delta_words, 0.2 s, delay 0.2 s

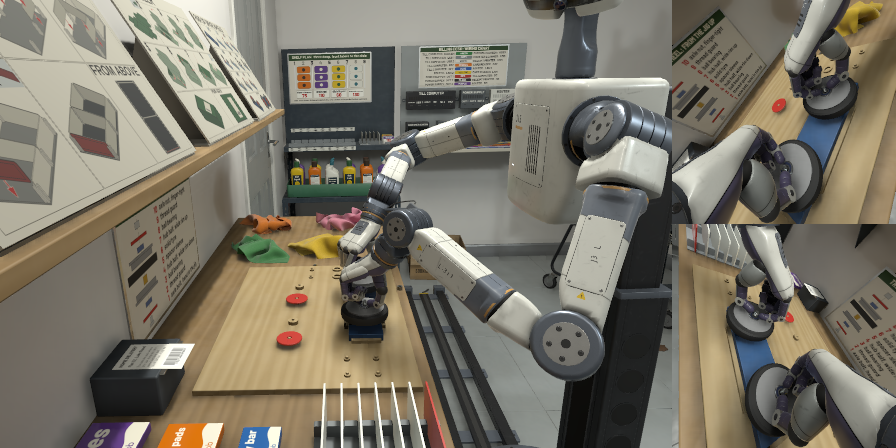R 47 462 1054, 0 100 0, -74 0 -67, 3, tips 18 34 106, 18 60 108, 6 44 74, -10 40 66, -22 39 60. L 48 461 898, 1 100 0, 84 -1 -54, 3, tips 18 -34 106, 18 -61 107, 6 -43 74, -10 -40 66, -21 -39 59. Base. Camera 522, -1 29 96, 100 2 0

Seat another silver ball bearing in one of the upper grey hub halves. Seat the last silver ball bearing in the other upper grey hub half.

R left 3 up 16 open 15t499490500i499510500m500500500r500500500l500500500 L left 4 up 17 near 1 open 10t500507501i499494500m500500500r500500500l500500500 B500500500
